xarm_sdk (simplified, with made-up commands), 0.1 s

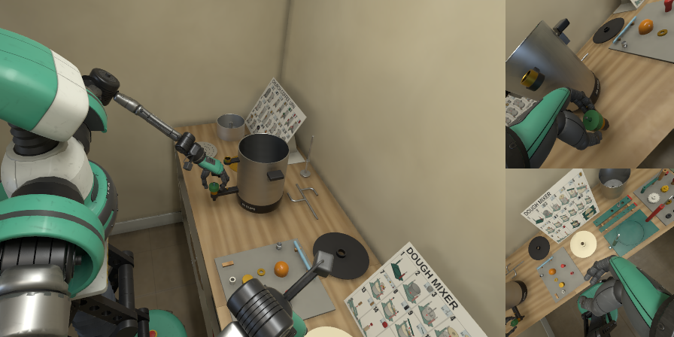R 377 -339 467, 5 79 -61, 48 -56 -68, 30, tips 15 24 125, 24 69 125, 6 69 125, -10 40 66, -22 39 60. L 417 354 117, -1 0 -100, -96 26 1, 44, tips 16 -17 125, 24 -76 125, 6 -76 125, -10 -42 59, -22 -41 54. Base. Camera 215 -615 1034, 27 72 -64, 95 -30 6
right.set_servo_cartesian([376.8, -338.9, 467.2, -131.9, -24.0, 16.4])
right.set_gripper_position(265)
right.move_thumb(15.2, 24.3, 124.6)
right.move_index(24.1, 69.3, 125.1)
right.move_middle(6.2, 69.1, 125.2)
right.move_ring(-10.0, 40.2, 66.1)
right.move_little(-21.5, 39.0, 59.6)
left.set_servo_cartesian([417.5, 353.8, 116.6, 179.3, 0.0, -105.2])
left.set_gripper_position(387)
left.move_thumb(15.6, -17.0, 124.8)
left.move_index(24.1, -75.6, 125.2)
left.move_middle(5.7, -75.7, 125.3)
left.move_ring(-9.6, -42.0, 59.1)
left.move_little(-21.9, -40.8, 54.0)
base.move(0.0, 0.0, 0.0)

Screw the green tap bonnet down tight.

right.set_servo_cartesian([376.6, -338.9, 467.0, -131.9, -24.0, 16.4])
right.set_gripper_position(262)
right.move_thumb(15.4, 24.3, 124.7)
right.move_index(24.1, 69.3, 125.0)
right.move_middle(6.2, 69.2, 125.2)
right.move_ring(-10.1, 40.2, 65.3)
right.move_little(-21.3, 39.0, 59.8)
left.set_servo_cartesian([418.8, 354.6, 117.0, 179.8, 0.5, -88.1])
left.set_gripper_position(391)
left.move_thumb(15.3, -17.1, 124.8)
left.move_index(24.1, -76.6, 125.2)
left.move_middle(6.2, -76.3, 125.2)
left.move_ring(-9.6, -41.0, 62.9)
left.move_little(-21.4, -39.8, 56.9)
